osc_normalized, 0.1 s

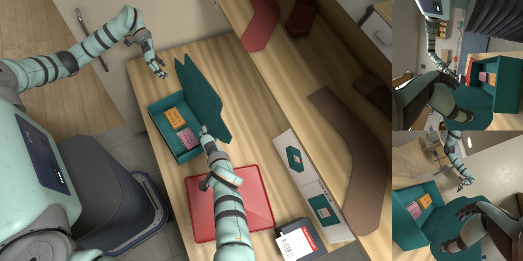R 482 -109 184, 42 33 -85, 0 93 37, 60, tips 13 3 105, 18 75 105, 3 76 105. L 485 214 198, 41 -47 -78, 42 86 -30, 60, tips 12 -3 105, 18 -76 105, 3 -76 105. Base. Camera 281 -315 912, 23 33 -92, 85 -53 2

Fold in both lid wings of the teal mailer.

[0.015, -0.044, 0.032, 0.003, -0.074, 0.180, -0.50, 0.000, 0.000, 0.000, 0.000, 0.000, 0.000, 0.000, 0.000, 0.000, 0.000, 0.000, 0.000, 0.000, 0.000, 0.000, -0.51, 0.000, 0.000, 0.000, 0.000, 0.000, 0.000, 0.000, 0.000, 0.000, 0.000, 0.000, 0.000]
